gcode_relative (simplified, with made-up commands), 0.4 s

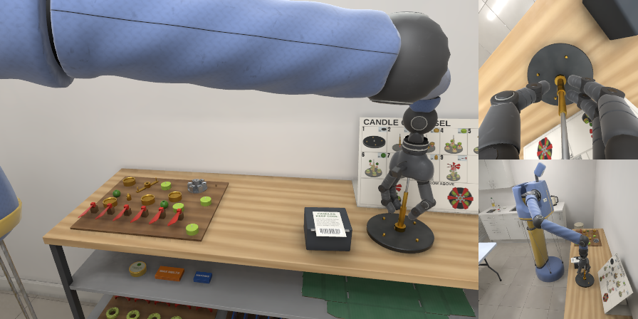R 836 -720 93, 0 0 -100, 48 88 0, 32, tips 0 -27 176, 15 27 178, -15 27 178. Base. Camera -92 -703 638, 80 43 -41, 45 -89 -5

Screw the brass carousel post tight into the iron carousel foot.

G91 G1 X2.9 Y-5.9 Z-0.6 A-0.1 B0.3 C41.7 S32.0
